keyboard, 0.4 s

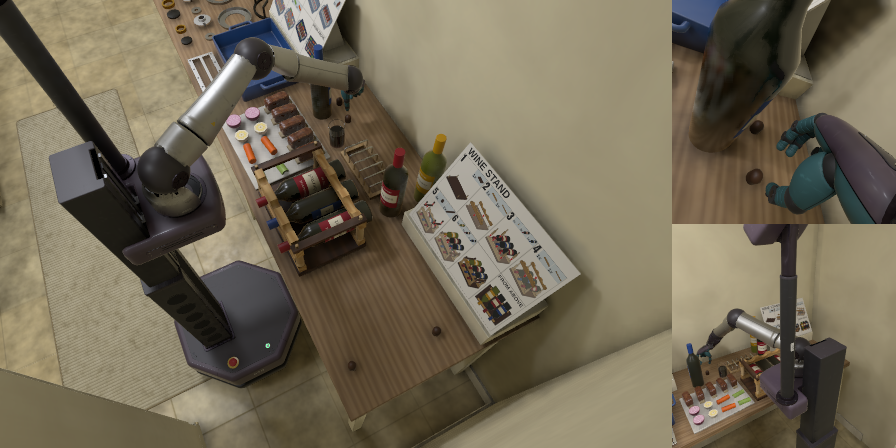R 22 1156 1145, -1 100 -1, 10 1 100, 42, tips 15 18 124, 24 75 125, 6 75 125, -10 40 66, -22 39 59. Base. Camera 1255, -2 87 49, 100 2 0

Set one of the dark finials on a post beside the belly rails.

> f1
